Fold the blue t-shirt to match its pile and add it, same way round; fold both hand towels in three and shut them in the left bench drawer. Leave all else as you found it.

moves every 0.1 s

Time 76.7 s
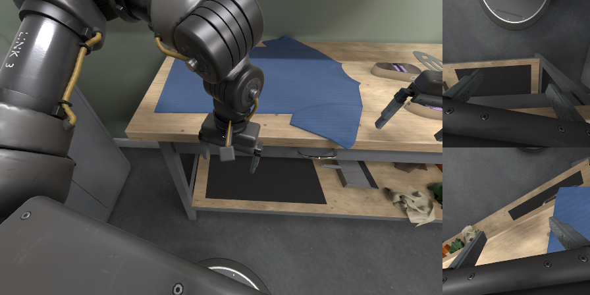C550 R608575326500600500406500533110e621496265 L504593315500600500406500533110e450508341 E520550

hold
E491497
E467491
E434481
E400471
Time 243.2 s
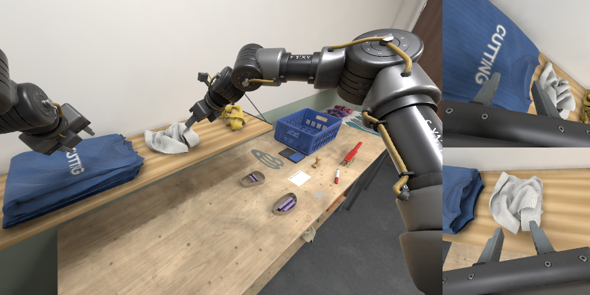C534 R471573395441571538555500584046e567516339 L400567354474571566560459568056e391490261 E483534

R469500493500495500500 L476500481500495500500 B500500475
R468499493501494500500 L476499481500495500500 B500500476
R468500493501495500500 L476500481500495500500 B500500476
R470500493500495500500 L477500481500495500500 B500500477
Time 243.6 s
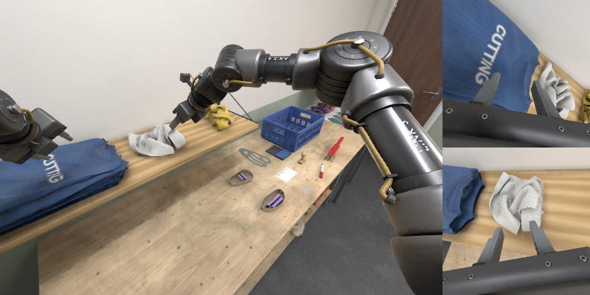C534 R458573392438571534548500588046e556517339 L390567346469570564556459572056e385490254 E483534

R471500492500495500500 L478500481499495500500e492497485 B500500478
R472500491500495500500 L479500480499495500500 B500500478
R472500491500496500500 L481499481500495500500 B500500478
R474499491500496501500 L481500481500495500500 B500500479
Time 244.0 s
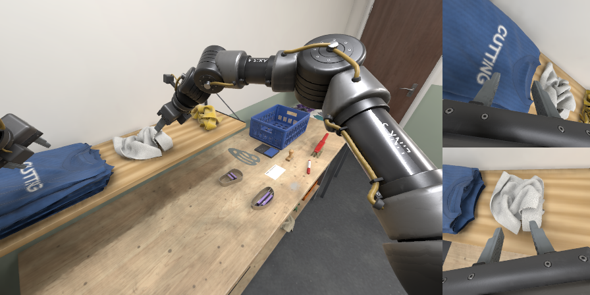C534 R446573389436571530542500591046e546519338 L382567338465571561550459576056e381489247 E483534

R474499491500496501500 L482500482500496501500 B500500480
R474500491500496500500 L482500481500496500500 B500500481
R475500491500496500500 L483500482500496500500 B500500482
R477500491500496500500 L483500482500496500500 B500500483
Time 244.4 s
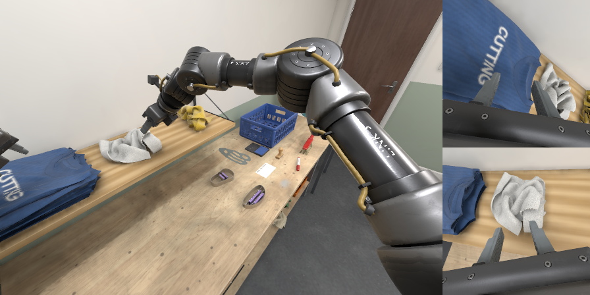C534 R435573385434571526537500593046e537520337 L374567330461571559546459579056e376490241 E483534

R478500491500496500500 L485500483500496500500 B500500484
R480499491501496500500 L487500484500496500500 B500500485
R481499491500497500500 L488500484499496500500 B500500486
R483500492500497500500 L489500486499497500500 B500500487
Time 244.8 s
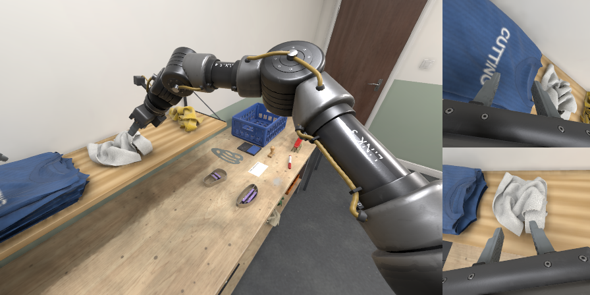C534 R427573381433571522532500595046e530521335 L369567324458571557541459581056e373491235 E483534

R484500493500497500500 L489499487500497500500 B500500489
R485500492500497500500 L490500487500497500500 B500500489
R486500493500498500500 L491500488500497500500 B500500491
R488500494500498500500 L492500489 B500500492
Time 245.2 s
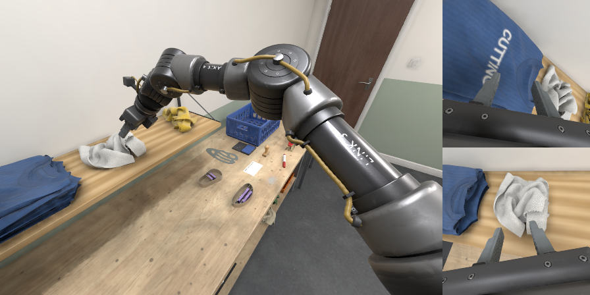C534 R421573378432571520528500596046e524522333 L365567318456571555538459583056e371492231 E483534

R489500494500498500500 L493500490500498501500 B500500493
R491500495 L495500492 B500500494
R493500496500499501500 L496499494500498500500 B500500496
R494500496500498501500 L496499494e495504495 B500500497
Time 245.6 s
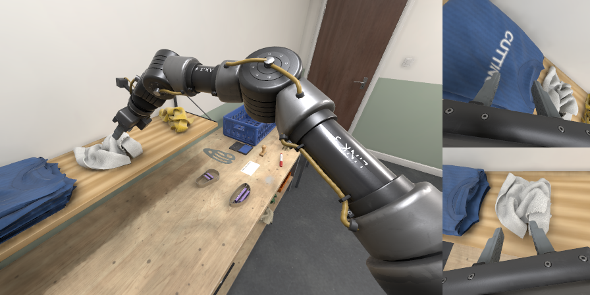C534 R417573376432571518526501597046e521523331 L363567315454571554536459584056e369492228 E483534

R495499497 L497500495
R495499498 L497500496
R496500498 L498500497500499500500
R497500498 L498500497
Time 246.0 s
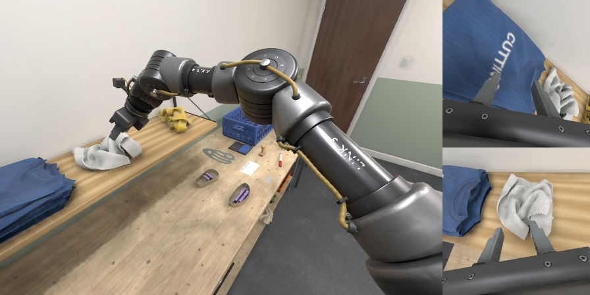C534 R415573375431571517525500597046e519523331 L362567314454571554536459584056e368494227 E483534

hold
hold
hold
R500502500 L503500509499501501500e500503510
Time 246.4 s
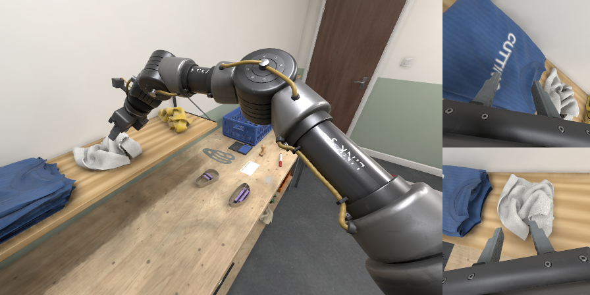C534 R415573375431571517525500597046e519523331 L361567314454571554536460584056e368494227 E483534

R500504499 L505500518497502501500e500506521
R500508500 L506502530495503502500e502509533
R500510501 L508503538494504503500e504511540
R500511501 L509504541493504503500e507511543
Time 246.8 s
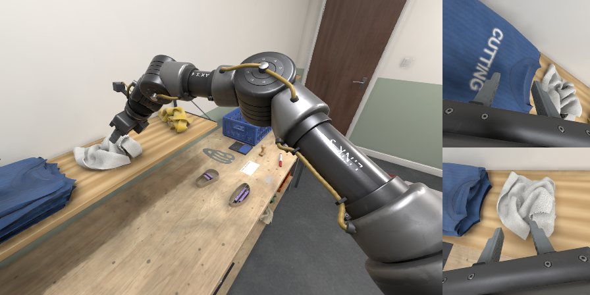C534 R415576375431571517525500597046e519525331 L364568327454573550541467585056e368497239 E483534

R500510500 L508503541494504503500e513506540
R500510499 L507504538494504503500e515506537
R500510498500499500500 L506504537494505503500e514511536
R500510499 L504505535494505503500e514511535
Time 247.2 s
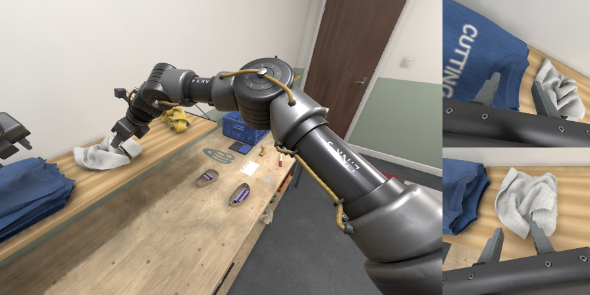C534 R415580375431571517524500597046e519527332 L366569343454576546547477585056e374501256 E483534

R499510499 L502507535494505503500e518509533
R499511500 L502508535494504503500
R499511499 L501508535494504503500
R500510499 L500507534494505503500
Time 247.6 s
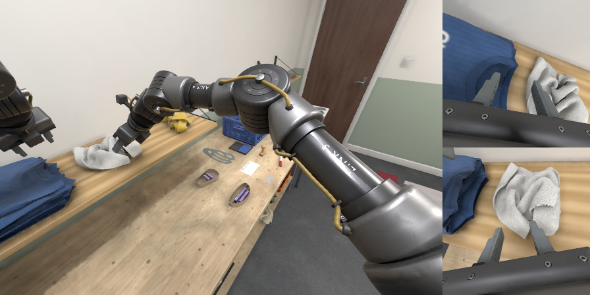C534 R414585374431571517524501597046e519530333 L367573357454579541553487584056e382505270 E483534

R500510499 L500508532494505503500
R499511500 L498510530494506503500e518520530
R498511500 L497512530495507504500e516523528
R497511501 L495517530495508504500e514527526
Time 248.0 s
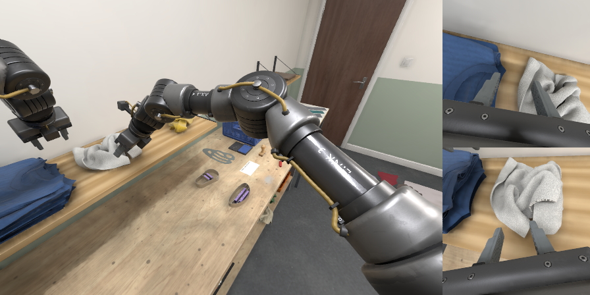C534 R414590375431571517524501597046e518533334 L366578370454580538561497579056e390512282 E483534

R496511500 L494522530495509505500e516530526
R496511501 L493525529495509505500e516535525
R497511502 L493526527496509505500
R498508502501500500500 L494523522497507504500
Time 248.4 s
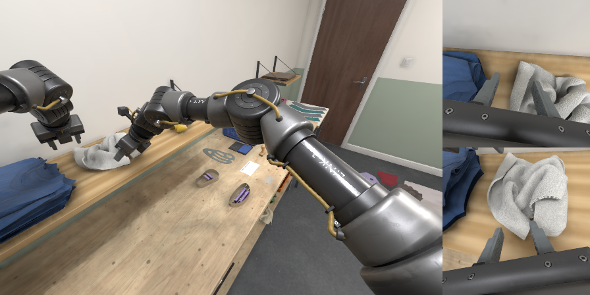C534 R412594375431571517524501597046e516536333 L363588382454580538570507571056e398526293 E483534

R498506501 L495517515498505503500e513526514
R499503500 L497508508499503502500
hold
hold
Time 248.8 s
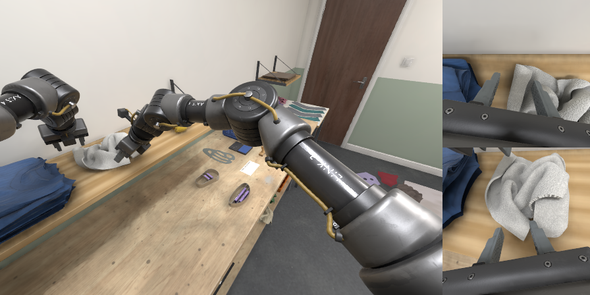C534 R412595375431571517524500597046e515537333 L362592385454580538573510568056e402533298 E483534

hold
hold
hold
hold
hold
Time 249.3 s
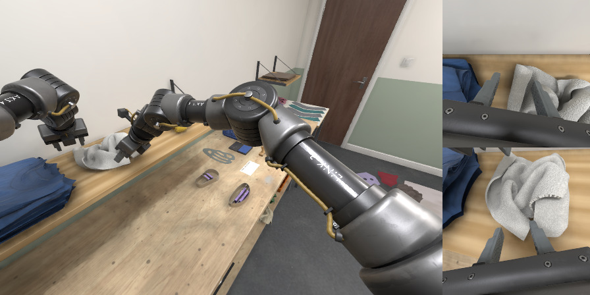C534 R412595375431570517524500597046e515537333 L361591385454580538573510568056e402533297 E483534

R501499500
hold
hold
R500500500
E508500
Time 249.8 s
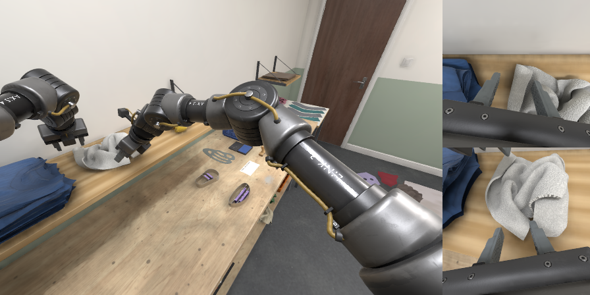C534 R412595375431570517524500597046e515537333 L361591385454580538573510568056e402533298 E483534

E532500
E565500
E595500
E609500
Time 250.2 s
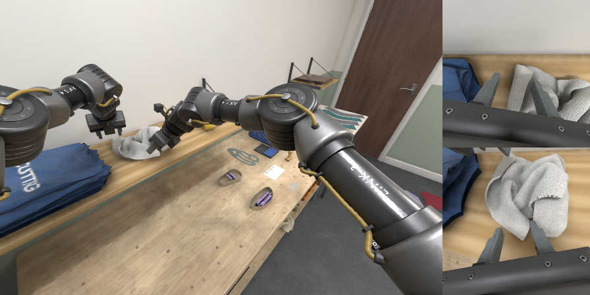C534 R445595391436570531544500590046e537537328 L397591410463580547585510551056e418533317 E495534

E603500
E577500
hold
hold
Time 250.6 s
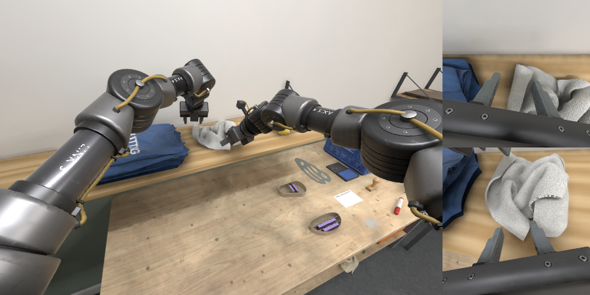C534 R507595400452570552573500568046e571537308 L470591435482580558598510517056e456533340 E516534

hold
hold
hold
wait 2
R499501501 L501502502
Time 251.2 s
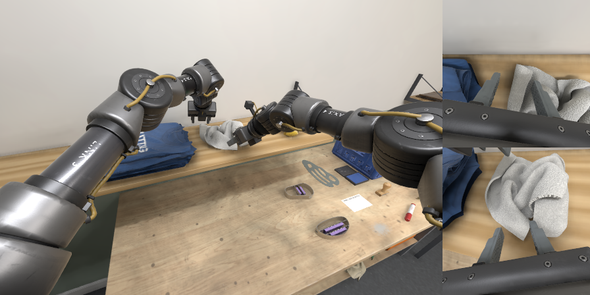C534 R511595400453570553575500566046e572537306 L474591436483580558598510515056e458533341 E517534

R498502502 L502504504501500499500
R497505502 L503507506
R497506503 L503509508501501499500
R497507504 L503510508501501499500
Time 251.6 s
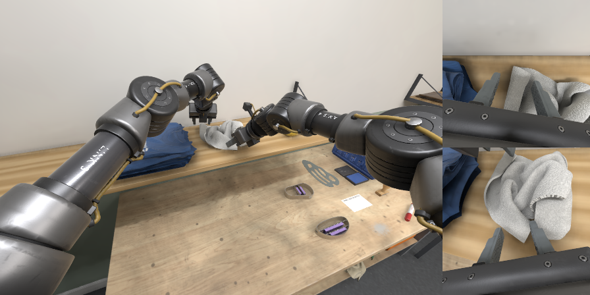C534 R510597401453571553575500566046e570539307 L476594439485579559599508514056e461537341 E517534

R498507504 L503510507
R497509502 L502511505501500499500
R498509502 L501511505
R498510502 L499511504
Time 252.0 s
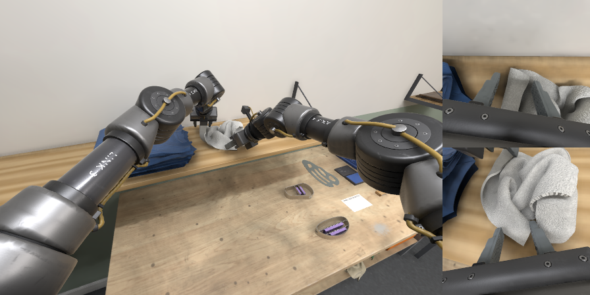C534 R508601402453570553575500567046e568542308 L476599441486579560599507514056e464542342 E517534

R498510502 L500512503
R499510502 L500509502
R500508501 L500508501
hold
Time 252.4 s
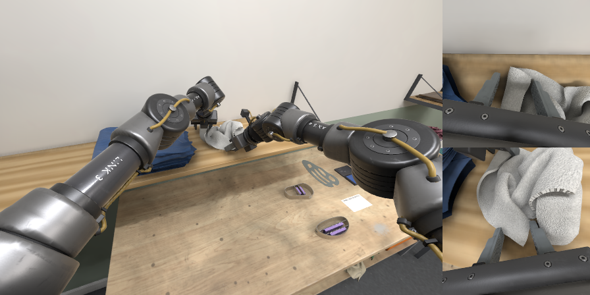C534 R508604403453570554575500566046e567545309 L476603442486579560599507514056e465546342 E517534

hold
hold
hold
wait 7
R500504501499500499493 L499501500500500500493
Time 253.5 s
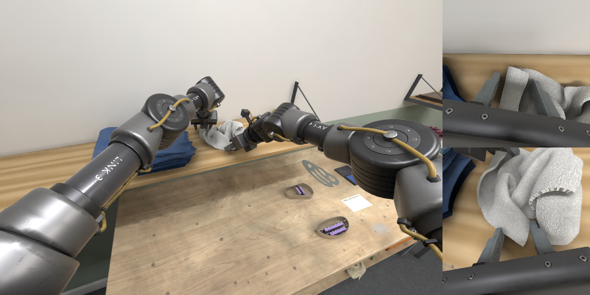C534 R508604403453570554575500566046e567545309 L476603442486579560599507514056e465546342 E517534

R500503500 L499499500
L498498500
R500502501499500500493 L498497501500500500493
R501501501500500500493 L498497500
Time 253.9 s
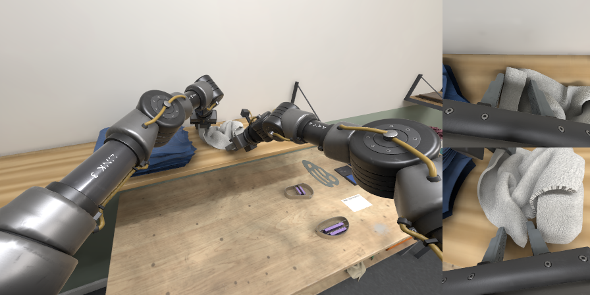C534 R508604403453570553575500566035e567544308 L475602442486579560599506514042e463544343 E517534

R501501501500500500493 L498498500500500500493
R500501500500500499493 L498498500
R499501500499500499493 L499499500500500500493
R499501499499500500493
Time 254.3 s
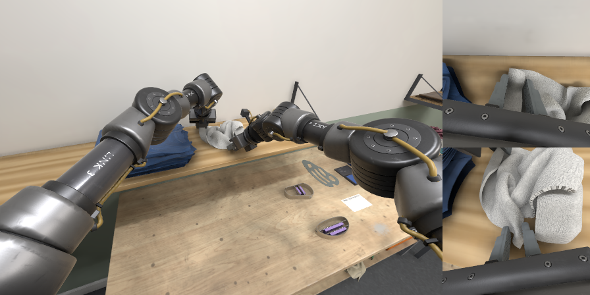C534 R508604403453571553575500567021e567544308 L475601442486578560599506514028e461543343 E517534

R500501500500500500493 L500501500499500500493
R500501501500500500493 L501501500
R500501500500500500495 L501500500500500500493
R500501501500500500496
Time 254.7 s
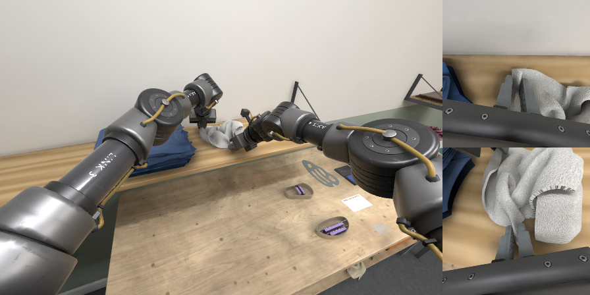C534 R508604403453571553575500566009e566544308 L475601441486579560599506514014e462543343 E517534

L499500501500500500495
R499501500500500500497
L500501500500500500497
hold
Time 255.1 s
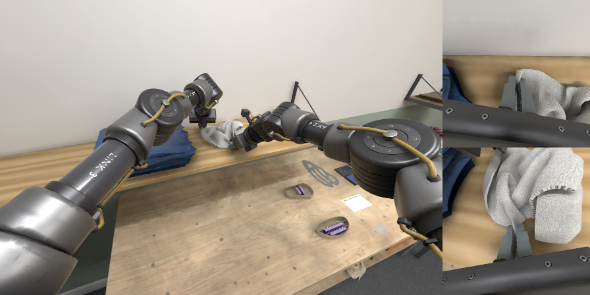C534 R508604403453570553575500566005e567544308 L475601442486579560599506514005e462543343 E517534

L500500500
hold
R500500500 L500499500
R501494498501499499500 L502493499501499500490
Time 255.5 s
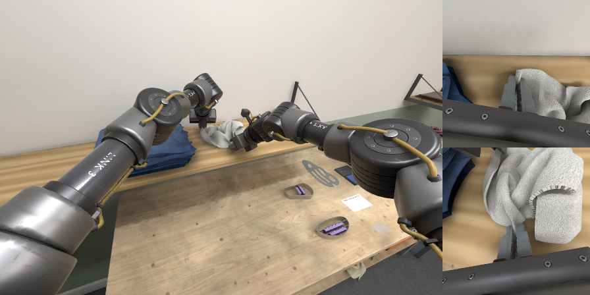C534 R508604403453571553575500567005e567544308 L475601441486579560599506515005e462543342 E517534

R503487496503499498500 L504486498503498498500
R507477493505499497500 L506476494505496496500
R510470490506499497500 L505469491506495495500
R510464490507499497500 L505466490506494493500
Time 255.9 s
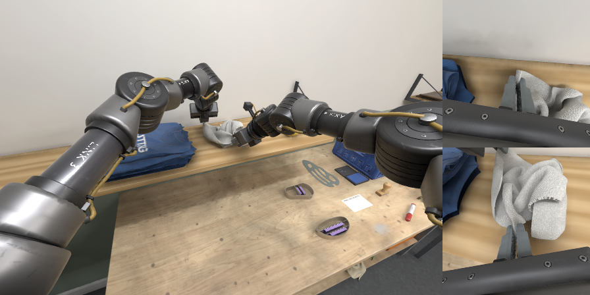C534 R511594400455568557574492567005e573537306 L477591439486575565598500521005e456535342 E517534

R510464491508499497500 L504468491507494492500
R510465493508499496500 L503470491507494491500
R511465494508500496500 L502471492507494491500
R511466493508500497500 L502471491507494491500
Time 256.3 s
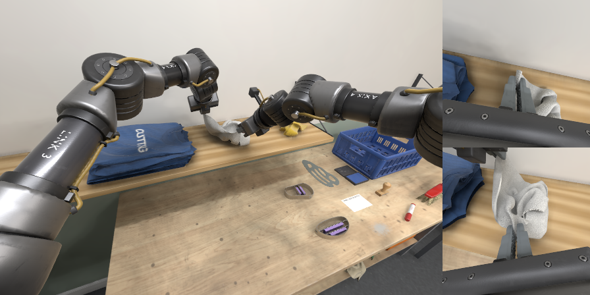C534 R516579397458563565573481566005e581526302 L478578435490569571595485528005e447526340 E517534

R511467491508500497500 L502471489507494491500
R513470489507500495500 L504473487506494491500
R514471488507500493500 L506474485506495489500
R516473487507500491500e507472484 L507475483505495488500e481484494
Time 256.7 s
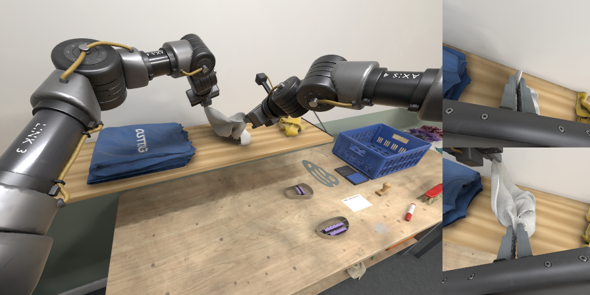C534 R521567393463559572571468563005e587517297 L480567430493564577589469533005e439520339 E517534

R517474487507501489500 L507475481504496486500e480484493
R518474485507502488500 L508475478504497485500
R520475483507502488500 L509475475504497485500
R521475481506502488500 L510475473504497485500
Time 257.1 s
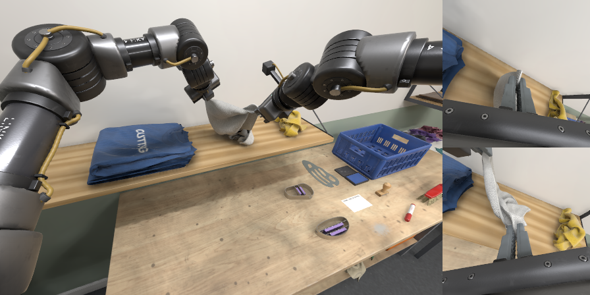C534 R529557386474557578565451558005e590505289 L484557421502559581579449535005e431515336 E517534

R522477481506502488500 L512476471503497486500
R522478480506502488500 L513478470503497486500e489487491
R521480479506501487500 L513479470504496485500e492482488
R520482478507501487500 L513482469504496485500e493480486
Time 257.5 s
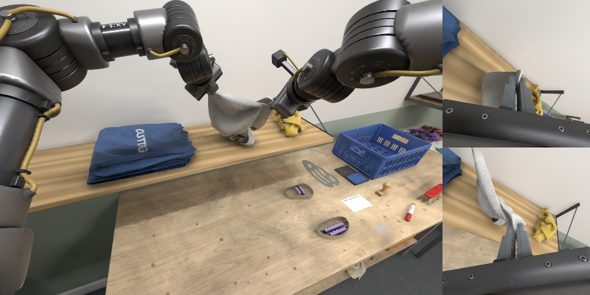C534 R538548378485553584556435551005e592495280 L489547408510553584565432535005e425509332 E517534

R518484477507502488500 L512484468504497485500e495478485
R516487477506502489500 L511487469502497486500e497480486
R515490477504502489500 L511490470501497487500e500479485
R513493476502501490500 L510493470499498489500e501480484
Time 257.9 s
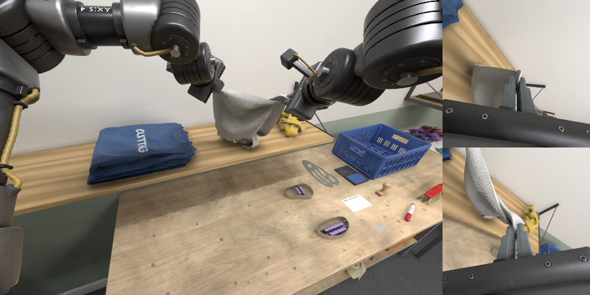C534 R545543369495547588546423544005e593487272 L494543395516547587549420535005e424500326 E517534

R513494476500501492500 L510494470498499490500e502478482
R513495475500501492500 L509495468497499490500e501481484
R513495474499501492500 L509495467497499490500e501485487
R512495473499501492500 L509495466496499490500e502483483
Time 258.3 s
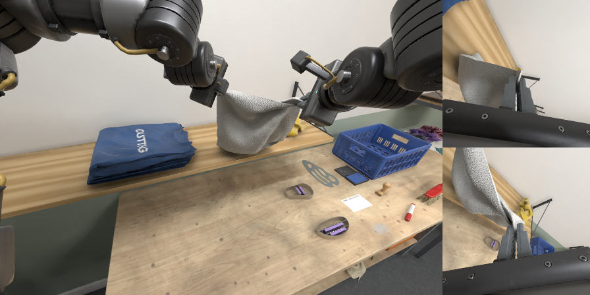C534 R550540358501548588538418544005e594482264 L498540382522548585536415538005e424492319 E517534

R512495473499501493500 L508495466496499490500e503481481
R512496472500501493500 L508496465497499490500e503483483
R513497472499502492500e501491482 L509496466497499490500e503487486
R513498472499501492500e504495485 L509497465497499490500
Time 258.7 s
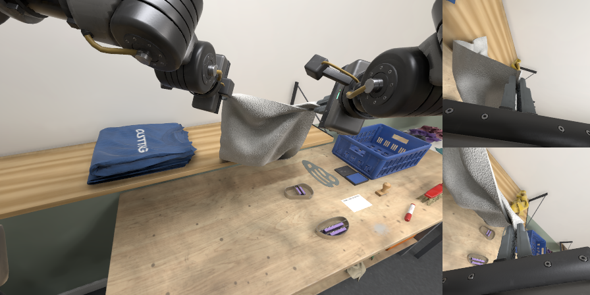C534 R556539347508548587529415544005e595477255 L502539368528548583523412542005e426485312 E517534

R512497472499501492500e504494484 L508498465496499490500
R513498472499501492500e503493484 L507498464496499491500
R512498472499501492500e505496488 L507498464497499491500
R510499477500501494500e504498491 L506499470498499492500
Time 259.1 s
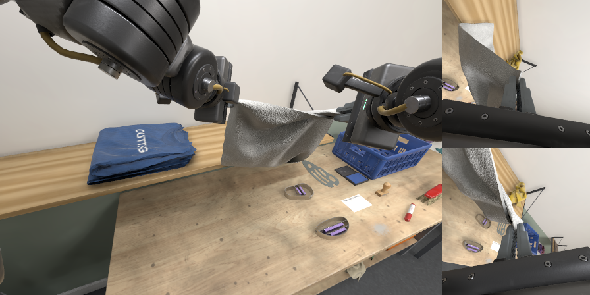C534 R561538335513547587521413544005e597475249 L505538353533547582511412546005e428480305 E517534

R508499483500501496500e500497491 L504499479498499494500
R505500491500501497500e498497494 L502500489
hold
hold
